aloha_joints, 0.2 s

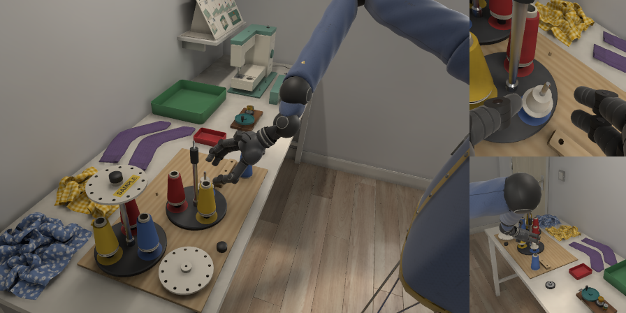R joints 107 28 -129 128 -22 -45 -156, 723 44 868, 63 43 -65, 70 -67 24, 59, tips 0 -41 177, 15 40 178, -15 40 178. Torso joints 626. Base. Camera 222 684 1503, 45 -67 -58, -81 -58 4
[1.867, 0.492, -2.250, 2.227, -0.389, -0.785, -2.723, 0.38, 0.000, -0.041, 0.177, 0.015, 0.040, 0.178, -0.015, 0.040, 0.178, 0.626, 0.000, 0.000, 0.000]

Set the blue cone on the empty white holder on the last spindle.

[1.916, 0.595, -2.275, 2.314, -0.380, -0.771, -2.722, 0.39, 0.000, -0.042, 0.177, 0.015, 0.040, 0.179, -0.015, 0.040, 0.178, 0.625, 0.000, 0.000, 0.000]
